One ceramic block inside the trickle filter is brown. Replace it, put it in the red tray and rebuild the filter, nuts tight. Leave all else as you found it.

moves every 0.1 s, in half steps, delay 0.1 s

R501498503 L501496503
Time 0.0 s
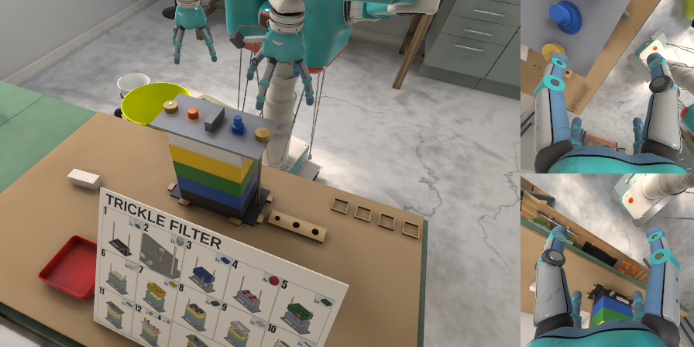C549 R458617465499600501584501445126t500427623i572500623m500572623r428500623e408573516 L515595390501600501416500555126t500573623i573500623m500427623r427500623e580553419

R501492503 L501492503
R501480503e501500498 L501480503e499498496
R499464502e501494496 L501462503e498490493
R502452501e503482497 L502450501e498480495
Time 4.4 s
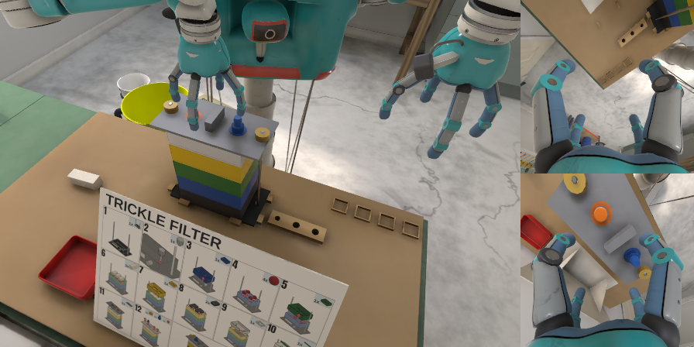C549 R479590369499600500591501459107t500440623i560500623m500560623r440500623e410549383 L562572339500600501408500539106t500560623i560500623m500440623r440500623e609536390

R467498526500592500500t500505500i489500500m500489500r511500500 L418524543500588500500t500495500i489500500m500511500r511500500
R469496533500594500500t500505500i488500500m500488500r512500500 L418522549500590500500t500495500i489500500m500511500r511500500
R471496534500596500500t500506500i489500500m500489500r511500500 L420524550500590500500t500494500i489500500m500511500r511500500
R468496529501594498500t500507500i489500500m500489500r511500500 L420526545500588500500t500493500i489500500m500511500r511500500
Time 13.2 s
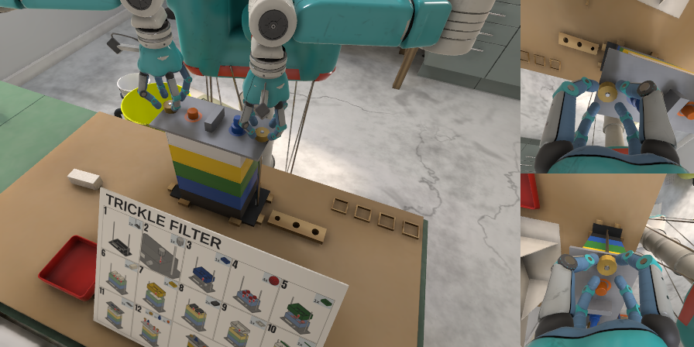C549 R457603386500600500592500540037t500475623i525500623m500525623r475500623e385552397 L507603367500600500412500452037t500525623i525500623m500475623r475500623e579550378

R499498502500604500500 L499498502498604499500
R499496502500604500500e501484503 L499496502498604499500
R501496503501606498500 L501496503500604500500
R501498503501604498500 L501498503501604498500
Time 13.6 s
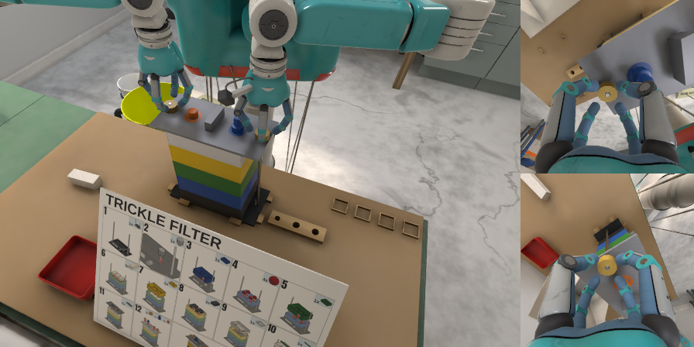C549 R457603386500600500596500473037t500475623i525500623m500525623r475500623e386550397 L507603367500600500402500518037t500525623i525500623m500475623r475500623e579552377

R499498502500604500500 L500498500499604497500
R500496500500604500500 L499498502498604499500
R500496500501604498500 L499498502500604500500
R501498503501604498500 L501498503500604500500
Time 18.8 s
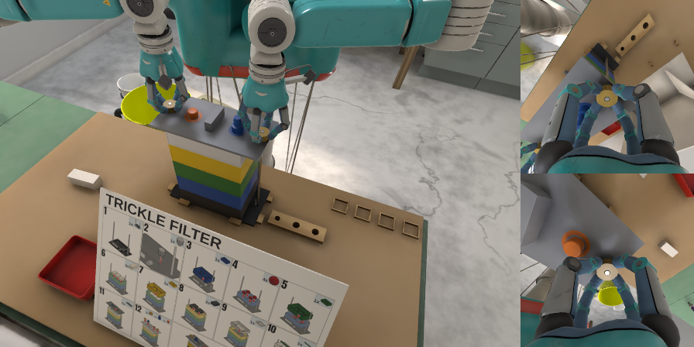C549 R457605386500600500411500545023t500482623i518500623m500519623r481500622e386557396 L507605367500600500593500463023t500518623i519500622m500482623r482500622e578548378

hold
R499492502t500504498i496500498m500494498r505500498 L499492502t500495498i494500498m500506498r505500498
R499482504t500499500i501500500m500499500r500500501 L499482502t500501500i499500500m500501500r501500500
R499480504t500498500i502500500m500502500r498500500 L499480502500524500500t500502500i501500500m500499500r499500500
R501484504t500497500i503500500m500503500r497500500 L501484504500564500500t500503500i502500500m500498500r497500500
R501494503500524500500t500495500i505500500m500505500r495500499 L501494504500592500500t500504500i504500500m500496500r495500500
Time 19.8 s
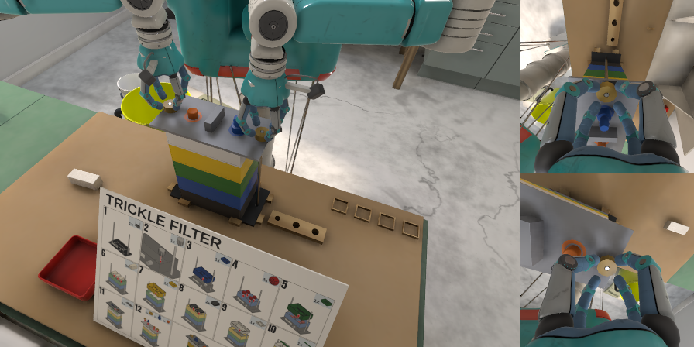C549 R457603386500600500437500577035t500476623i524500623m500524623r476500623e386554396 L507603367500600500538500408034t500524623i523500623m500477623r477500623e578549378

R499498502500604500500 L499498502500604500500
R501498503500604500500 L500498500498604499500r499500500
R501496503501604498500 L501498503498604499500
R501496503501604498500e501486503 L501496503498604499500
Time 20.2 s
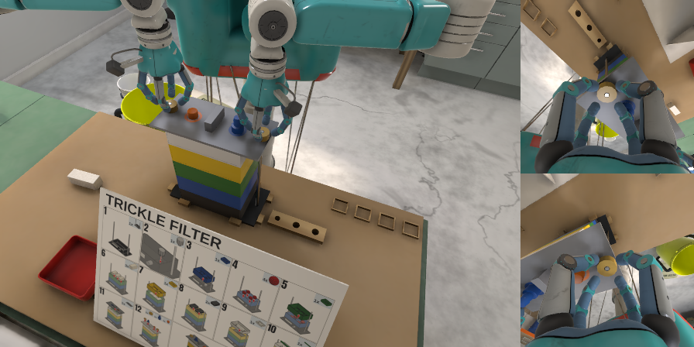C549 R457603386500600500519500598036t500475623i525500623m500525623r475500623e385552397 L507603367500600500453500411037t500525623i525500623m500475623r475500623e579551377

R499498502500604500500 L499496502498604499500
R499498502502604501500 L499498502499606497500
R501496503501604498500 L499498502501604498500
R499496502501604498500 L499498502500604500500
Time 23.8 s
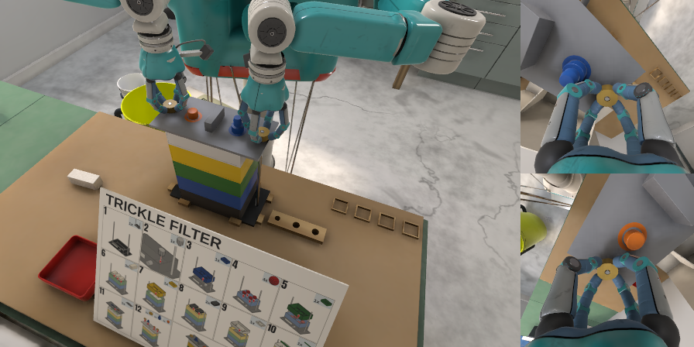C549 R457605386500600500468500405025t500481623i519500622m500520623r481500623e386544398 L507605367500600500523500597024t500519623i519500623m500481623r481500623e578557377

R499496502500388500500 L500496500499388502500i491500497
R499496502499388502500e499508497 L500496500499388502500
R501496503497388501500r511500495 L500496500501388503500m500510496
R501496503500390500500 L500496500502390501500t500492497i489500495m500511495r509500496
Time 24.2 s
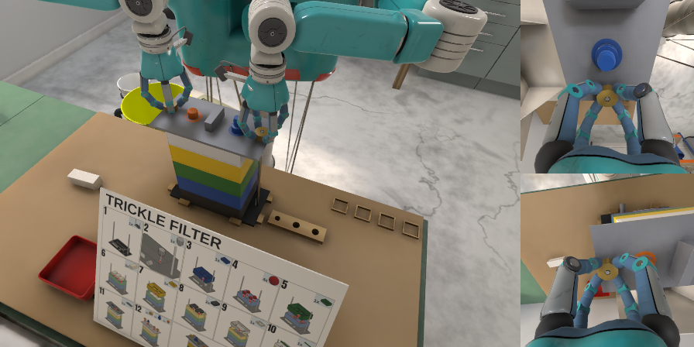C549 R457605386500600500549500413024t500482623i519500622m500519623r482500622e386546398 L507605367500600500443500582024t500519623i519500623m500481623r481500622e579556377

R499496502500388500500e503506499 L500496500500388500500t500491496i488500494m500512494r510500495
R499496502499388502500 L499496502500388500500m500513494r511500495
R501496503497388501500 L500496500499388502500t500491496
R501496503499388502500 L500496500499388502500t500492497i490500496m500511495r509500496
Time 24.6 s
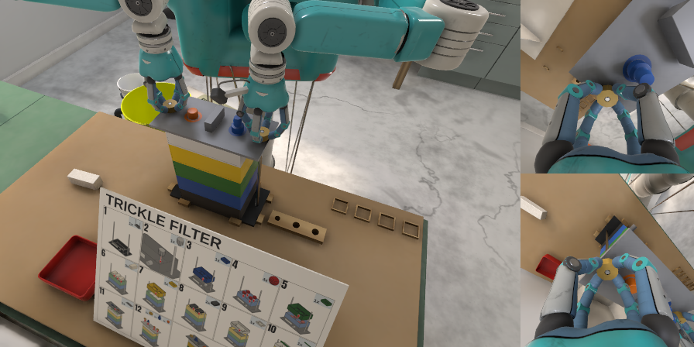C549 R457605386500600500595500467024t500482623i519500622m500519623r481500623e385547398 L507605367500600500403500524024t500519623i519500623m500482623r481500622e578555377

R501496503500388500500 L499496502500388500500t500493497i492500496m500509496r508500496
R499496502500388500500e500506500 L500496500500388500500t500492497i490500496m500511495r509500496
R499496502498388499500 L500496500499388502500t500491496i488500495m500512494r511500495
R501496503497388501500 L500496500499388502500m500513494
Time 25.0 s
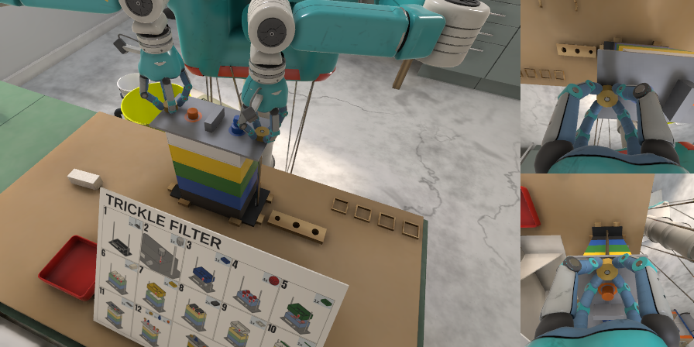C549 R457605386500600500588500548024t500482623i519500622m500519623r481500623e385550397 L507605367500600500417500445024t500519623i519500623m500481623r481500622e578554377

R501498503499388502500 L500496500500388500500
R499496502499390502500 L500496500500390500500
R499496502500388500500e497502501 L500496500499388502500
R499498504500388500500 L500496500501388503500
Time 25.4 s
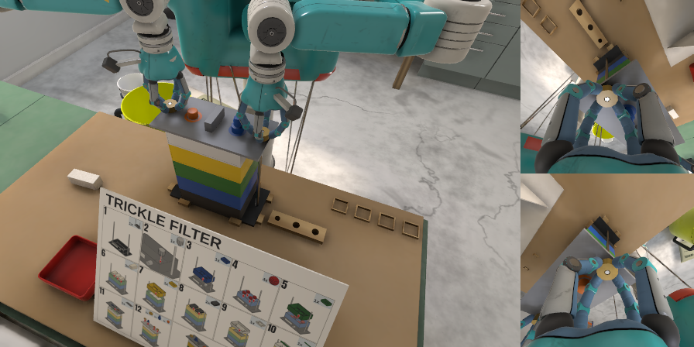C549 R457605386500600500523500597024t500482623i519500622m500519623r481500623e386552397 L507605367500600500485500401024t500518623i519500623m500481623r481500622e578553377

R499496504498388499500 L500496500501388503500
R499496504497388501500 L500496500500388500500
R499496504499388502500 L499496502500388500500
R499498502499396502500 L499496502500396500500
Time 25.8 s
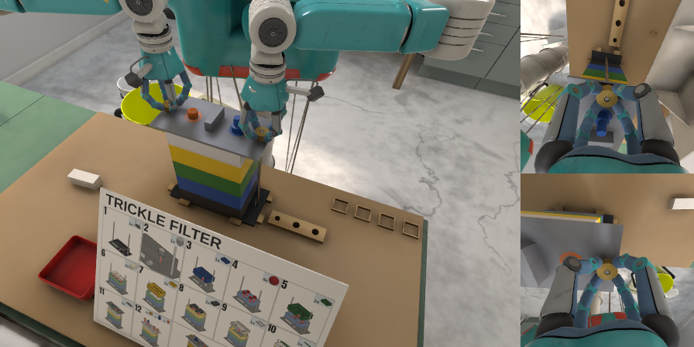C549 R457605386500600500444500583024t500482623i519500622m500519623r481500623e385553397 L507605367500600500563500422024t500518623i519500623m500481623r482500622e579551377

R499498502500434500500 L499496502500434500500
L499496502500476500500t500492497i489500495m500512495r509500496
R499496502500496500500 Lt500494497i491500496m500509496r507500497
hold
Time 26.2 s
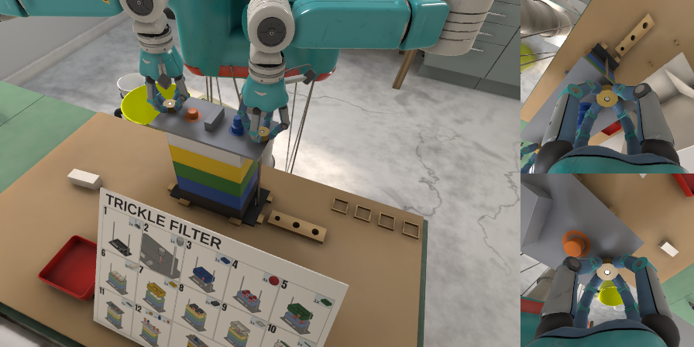C549 R457605386500600500411500546024t500482623i519500622m500519623r481500623e385555396 L507605367500600500593500462024t500518623i519500623m500482623r482500622e578550378

hold
hold
hold
R497496503
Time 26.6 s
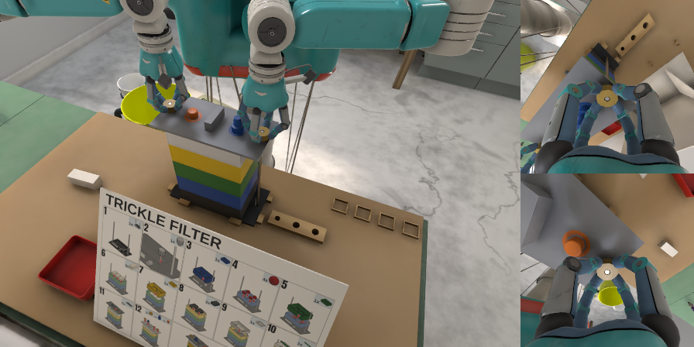C549 R457605386500600500411500546024t500482623i519500622m500519623r481500623e385555396 L507605367500600500593500462024t500519623i519500623m500481623r481500622e578550378

L499496502
hold
hold
R497488503t500504498i495500498m500494497r506500497 L499488502t500497499i496500499m500505499r503500499
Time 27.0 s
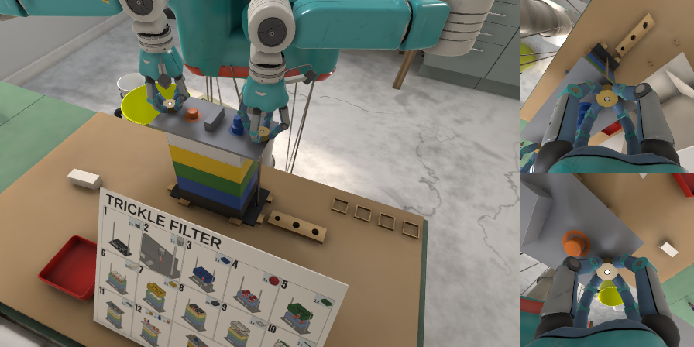C549 R457605386500600500411500546024t500482623i519500622m500519623r481500623e385555397 L507605367500600500593500462024t500519623i519500623m500481623r481500622e578550378

R497482503t500501500i499500500m500499500r501500500 L499480502500506500500t500499500i499500500m500501500r501500500
R499482504t500499500i501500500m500501500r499500500 L499480502498542499500t500502500i501500500m500499500r499500500
R501486504500508500500t500498500i503500500m500503500r498500500 L499488504497582501500t500503500i502500499m500498499r497500500
R499494502500544500500t500496500i505500500m500505500r496500500e497488503 L499498502500600500500t500505500i505500500m500495500r495500500
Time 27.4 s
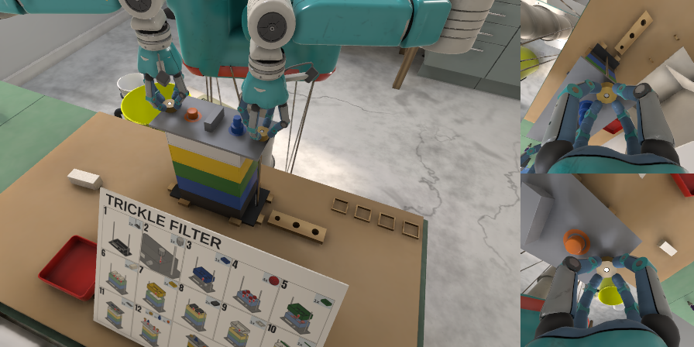C549 R457603387500600500411500546025t500480623i519500623m500519623r481500623e385554397 L507602367500600500582500443025t500520623i520500623m500481623r481500622e578549378

R500498500500582500500t500495500m500505500r495500500 L500500500501604498500t500504500i505500500m500495500r495500500
R501498503500600500500i503500500 L501498503499604497500t500503500
R501498503501602498500i502500500 L501498504498604499500m500498500
R501496503501604498500 L499498502500604500500
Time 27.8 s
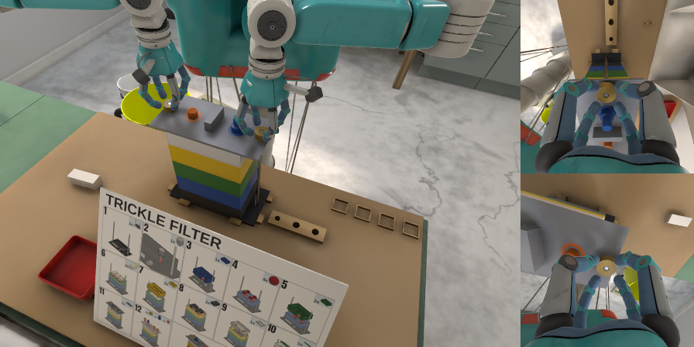C549 R457602387500600500453500588035t500475623i524500623m500524623r476500623e385551397 L507603367500600500519500402035t500524623i524500623m500476623r476500623e578551377

R499498502500604500500m500501500 L499498502500602500500m500499500r499500501
R499498502500604500500e501484503 L499496502498604499500
R501498503501604498500r499500500 L501496503498604499500
R501496503501604498500 L501498503498604499500
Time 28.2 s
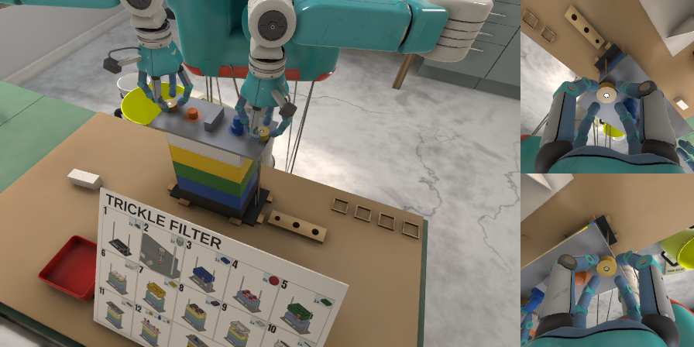C549 R457603386500600500528500596036t500475623i525500623m500525623r475500623e385549398 L507603367500600500445500417036t500525623i525500623m500475623r475500623e578553377

R499496502500602500500 L499498502498604499500
R500498500500602500500 L499498502501604498500
R499498502501604498500 L499498502501604498500
R499498502501604498500e501484504 L501496503498604499500
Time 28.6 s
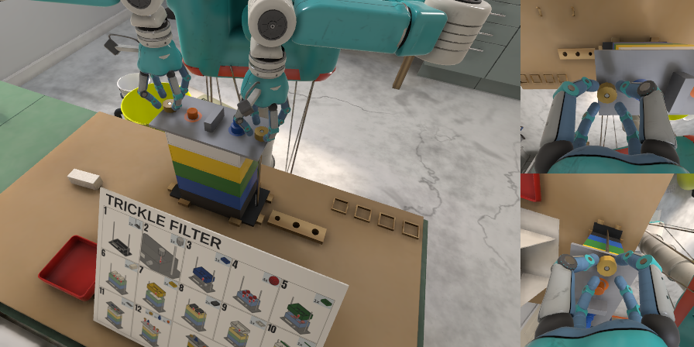C549 R457603387500600499582501557036t500475623i525500623m500525623r475500623e385548398 L507603367500600500405500470037t500525623i525500623m500475623r475500623e578554377

R501496503503604499500 L502496501498602499500
R501496503500606500500 L502498501498604499500
R499498502500604500500 L499498502500604500500
R499498502501604498500 L499496502500604500500
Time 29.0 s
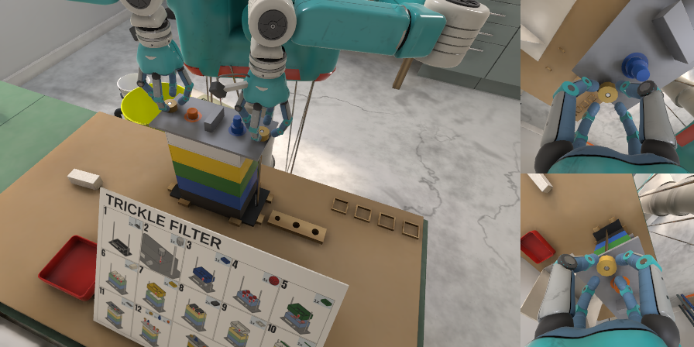C549 R457603387500600500596500473036t500475623i525500623m500525623r475500623e385544399 L507603367500600500416500554037t500525623i525500623m500475623r475500623e578555377

R499496502501604498500 L499496502499604497500
R501498503501604498500 L499498502499604497500
R501498503501604498500e503486503 L499498502500604500500
R499498502500602500500 L501498503500604500500
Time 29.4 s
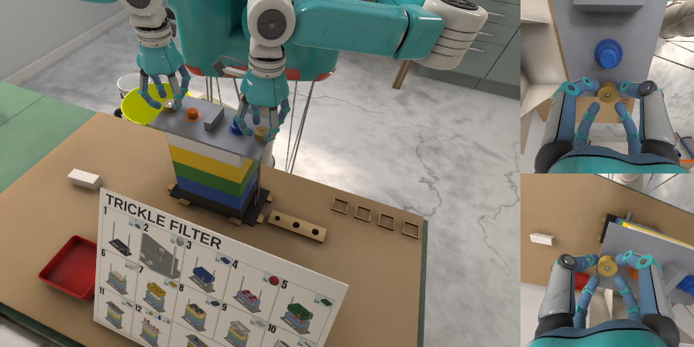C549 R457603387500600500550500413036t500475623i525500623m500525623r475500623e386542399 L506603367500600500478500597037t500525623i525500623m500475623r475500623e578556377

R499496502502604501500 L501498503498604499500
R501496503501604498500 L499496502498602499500
R500498500501604498500 L499496502499604497500
R499498502501604498500 L500498500499606497500
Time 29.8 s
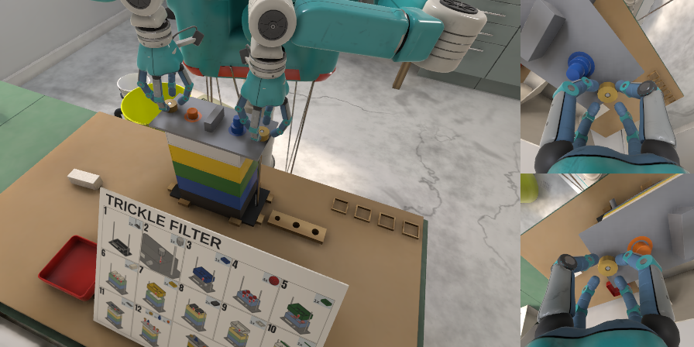C549 R457602387500600500475500403036t500475623i525500623m500525623r475500623e386540400 L507603367500600500552500585037t500525623i525500623m500475623r475500623e578557377

R501496503500604500500e504486501 L500500500500596500500
R501496503500604500500 L501506503500560500500
R502500501500596500500 L501510503500522500500
R499508502500560500500 L499508502
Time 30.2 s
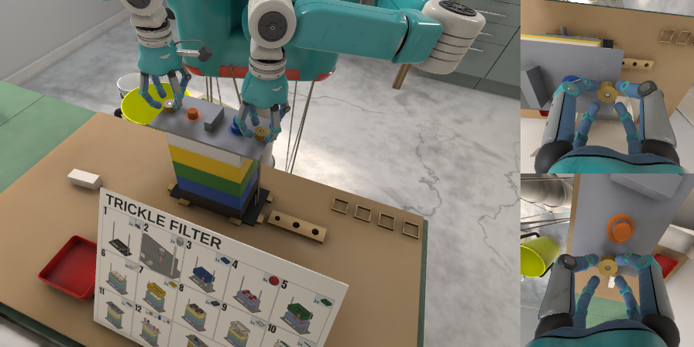C549 R457602387500600500419500441036t500475623i525500623m500525623r475500623e386538400 L507603367500600500589500545037t500525623i525500623m500475623r475500623e578557377

R499512502500522500500
R499508502
hold
hold
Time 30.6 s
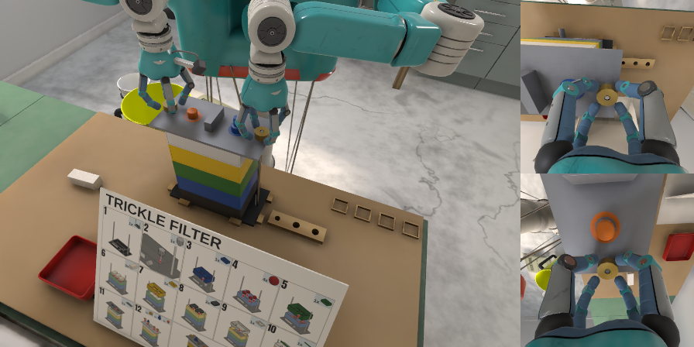C549 R457605387500600500407500464036t500475623i525500623m500525623r475500623e387539399 L507605367500600500590500544037t500525623i525500623m500475623r475500623e578558377

hold
Rt500505500i496500500m500496500r504500500 Lt500495500i495500500m500505500r506500500
R501498503500496500500 L501498504500496500500
Rt500505500m500496500r504500500 Lt500495500i495500500m500505500r506500500
R499496502500488500500t500505500i496500500m500496500r504500500 L501498503500488500500t500495500i495500500m500505500r505500499
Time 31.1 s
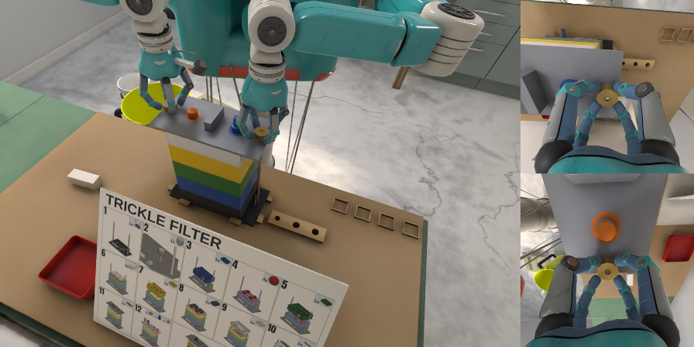C549 R457605387500600500407500463029t500479623i522500623m500522623r477500623e387539399 L507605367500600500589500546029t500521623i521500623m500478623r479500624e578558377

R499496502500450500500i496500500m500496500r504500500 L499496502500450500500t500498499i497500499m500503499r504500498
R499498502500412500500t500500499i501500500m500500501r504500500e498504499 L499496502500410500500t500495497i492500496m500508496r509500496
R499498502498392499500t500504498i495500498m500495498r504500498 L499498502500392500500t500494496i491500495m500509495r510500495
R499498502497388501500t500508496i490500495m500490495r508500496 L499496502499390502500t500494497m500508496e498502499
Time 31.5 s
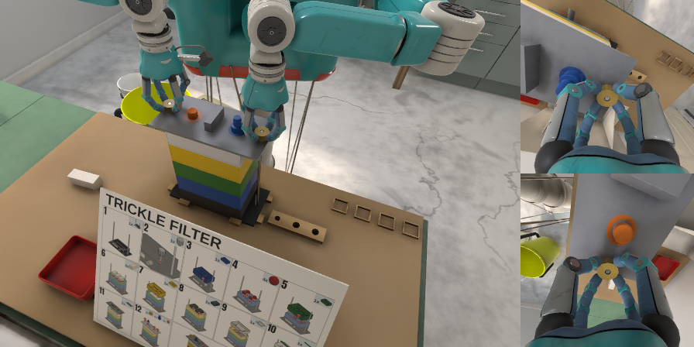C549 R457605387500600500441500419027t500480623i521500623m500521624r480500623e386540399 L507605367500600500551500586025t500519622i519500623m500481622r481500623e578557377

R499498502499388502500t500508497i490500496 L499496502499388502500i492500497m500507497r509500496
R500496500499388502500m500491496 L499496502501388503500
R499496502500388500500i492500497 L499496502502388501500
R501496503500388500500e501506498 L499496502500388500500
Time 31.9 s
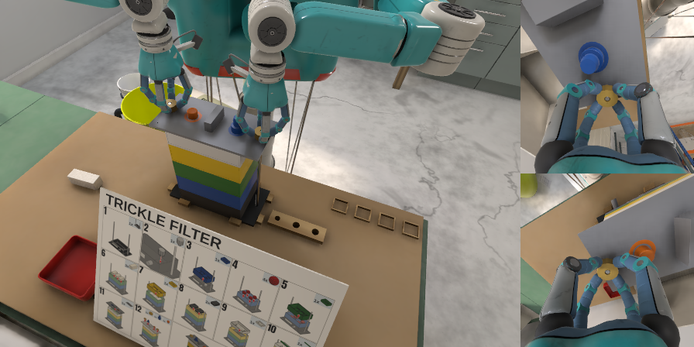C549 R457605387500600500520500402025t500481623i520500623m500520623r481500622e386543399 L507605367500600500471500596025t500519622i519500623m500481622r481500623e578558377

R501496503499390502500 L499496502500388500500
R501496503497388501500 L499496502499388502500
R501496503498388499500t500507497i491500497m500490496r508500497 L499496502499388502500t500494498i491500496m500508497r510500496
R501496503500388500500t500508496i490500496m500489495r510500496e498504499 L499496502499388502500
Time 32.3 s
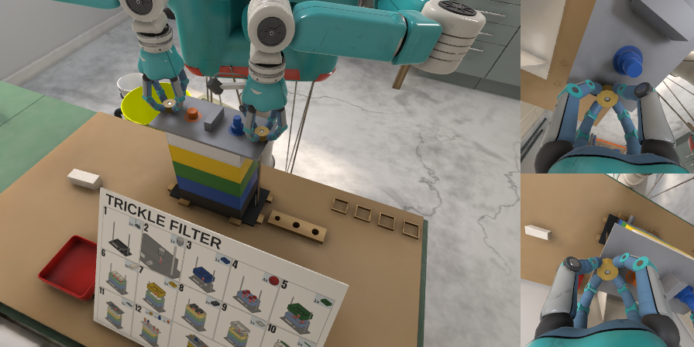C549 R457605386500600500580500440025t500481623i520500622m500520623r481500622e386544398 L507605367500600500415500552025t500519622i519500623m500481622r481500623e578557377

R501496503499388502500t500509496i488500495m500487494r511500495 L499496502499390502500t500493497i489500495m500510496r512500495
R501496503499388502500 L501496503499390502500t500492496m500511495r513500494
R501496503500388500500 L499496502502388501500
R501496503500390500500i489500495 L499496502502388501500
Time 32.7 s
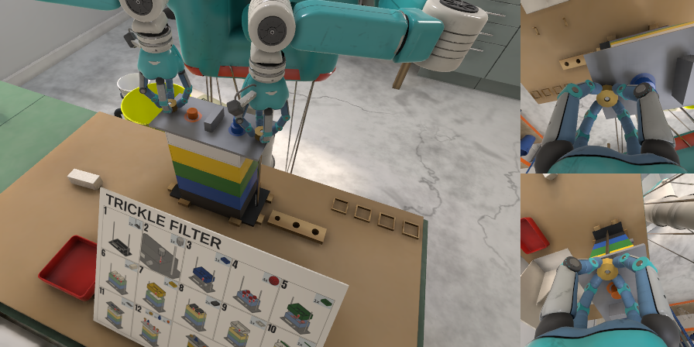C549 R457605386500600500598500519024t500482623i519500622m500519623r481500622e386546398 L507605367500600500404500473025t500519622i519500623m500481622r481500623e578556377

R501496504498388499500t500506497i493500497m500492497r507500497 L501496503500388500500t500493497i488500495
R499498504497388501500t500507497i491500496m500491496r508500497e500504500 L501496503500388500500
R499498502499388502500t500508496i490500495m500489495r509500496 L499496502499388502500
R501496503499388502500t500509496i489500495m500488495r511500496 L499496502499388502500
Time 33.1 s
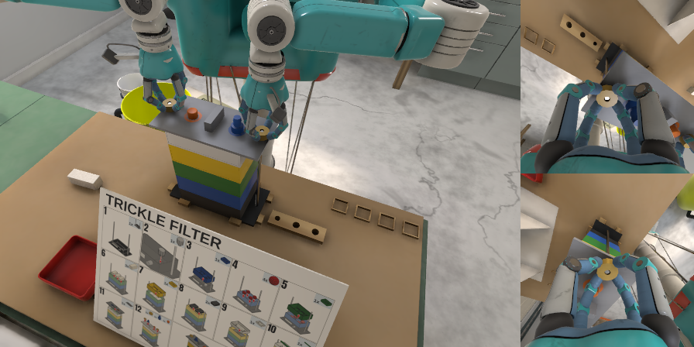C549 R457604386500600500543500590025t500481623i519500622m500519622r481500622e385548398 L507605367500600500466500406024t500519622i519500622m500481622r481500623e578555377

R499498504500390500500r511500495 L501498503502390501500
R499498504500388500500 L499498502502388501500
R499498502499388502500 L499496502500388500500e500502500
R499496504497388501500 L499496504500388500500
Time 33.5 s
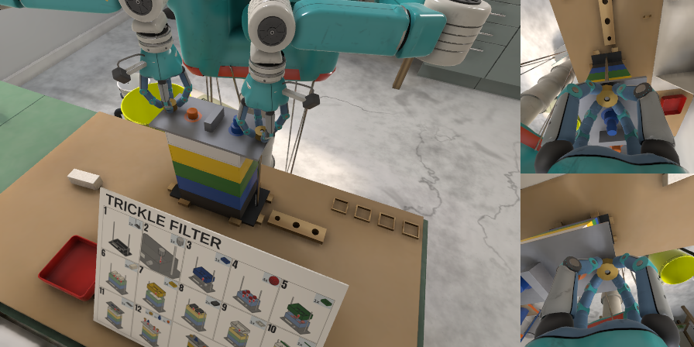C549 R457604386500600500462500593024t500482623i519500622m500519622r481500622e385551397 L507604367500600500546500411024t500519622i519500622m500481622r481500623e578554377

R499496504498388499500e499502502 L499498502499388502500
R499498502500398500500 L499496502499398502500
R499494502500436500500 L501492503500436500500
R499490502500476500500 L499490502500476500500
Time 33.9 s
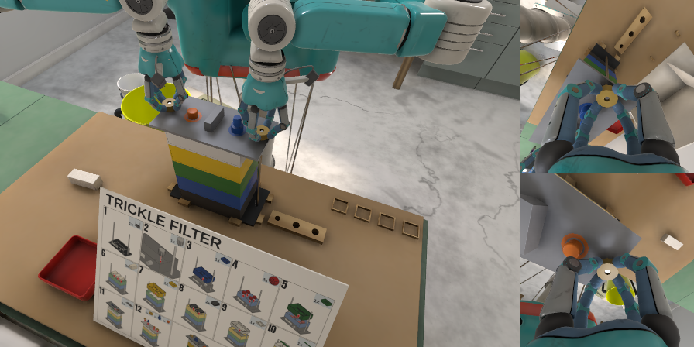C549 R457604386500600500412500547024t500482623i519500622m500519622r481500622e385552397 L507604367500600500592500461024t500519622i519500622m500481622r481500623e578553377

R499490502t500508497i491499497m500490496r508499497 L499492502t500494498i490500496m500509497r510500496
Rt500506498i493499498m500492497r506499498 Lt500495498i492500497m500507498r508500497
Ri493499497
Rr506499497 Lm500507497
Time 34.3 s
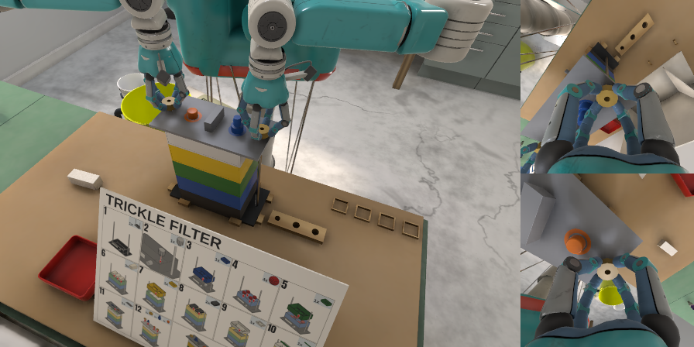C549 R457603386500600500411500546025t500481623i520500623m500519623r481500623e385552397 L507603367500600499593500462025t500519623i519500623m500481623r481500623e578552377

R499494502t500507497i492499496r506499497 L501494503
R499480504 L501482503
R497464501500502500500 L503466503
R495448492500520500500 L518448504500504500500
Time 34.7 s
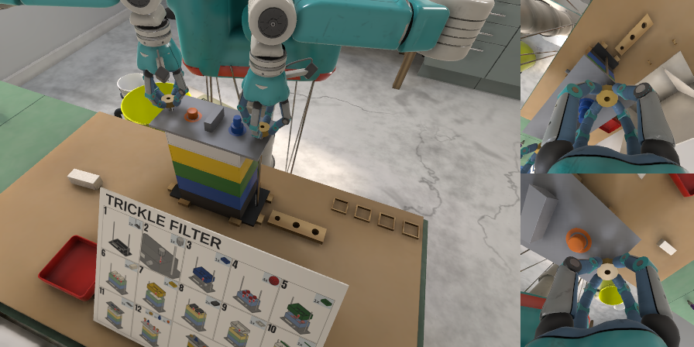C549 R457600386500600500411500546025t500481623i519500622m500520623r481500622e385550398 L507600367500600500593500462025t500519623i519500623m500481623r481500623e579551378

R489440477500544500500 L538440507500512500500
R484458462500570500500 L571462511500522500500
R482484451500588500500 L591496512500530500500
R477496445500596500500i493499497r506499497e495490507 L584538509501536498500
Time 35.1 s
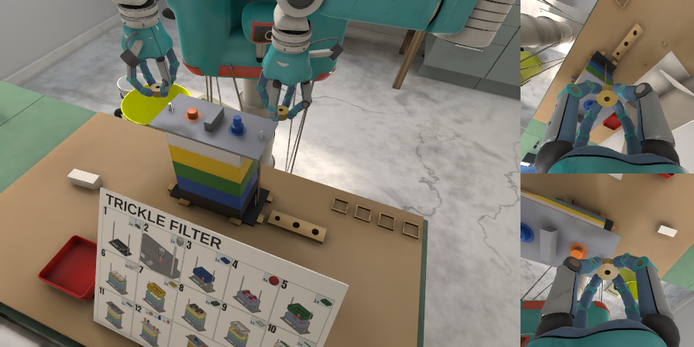C549 R454592380500600500436500577025t500481623i519500622m500520623r481500622e385546399 L518592368500600499587500451025t500519623i519500623m500481623r481500623e587547379

R477498445500596500500t500508497i491499497m500490496r508499497e498488506 L559570507501538498500
R476500444501596498500t500509496i490499496m500489495r509499496 L532590505501536498500
R476506444501596498500i488499495m500487494r510499496 L516600502500534500500
R477522445500596500500i488499495r510499496 L510604502500532500500
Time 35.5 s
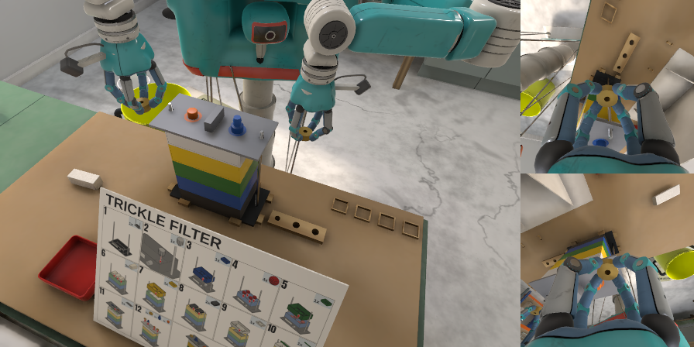C549 R448592366500600500512500599024t500482623i519500622m500519623r481500622e384544400 L529612369500600500569500427025t500519623i519500623m500481623r481500623e601559381

R479544448500594500500i489499495r510499496 L510606502500532500500
R482566457500578500500t500508496i491499496m500490495r508499497 L508604503498532499500
R484582467500560500500t500507497i492499497m500491496r506499498 L508604503498530499500
R489590479500540500500i493499497m500492497r506499498e501538492 L510602502500530500500
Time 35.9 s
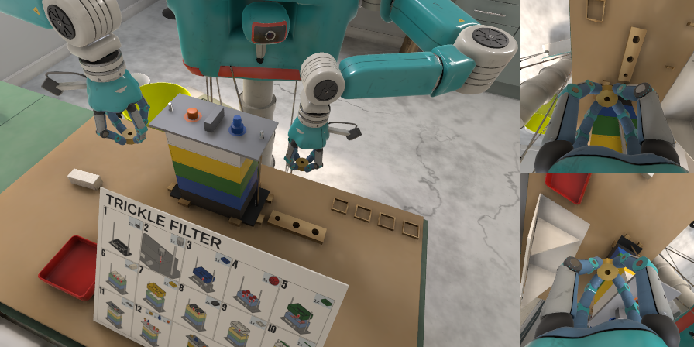C549 R444604357500600500562500579024t500482623i519500622m500519622r481500622e385548398 L531632370500600500552500414025t500519623i519500623m500481623r481500623e602569382

R496590488498522499500i493499497r506499498e503534492 L510602502500528500500
R499588496498510499500i492499497m500491496r507499497e503542492 L506596502498520499500
R498588499i493499497r506499497e505546493 L504590501498512499500e492528504
R499588502i493499497r506499497 L502578501500506500500t500494497i490501495m500509496r510501496e490542509
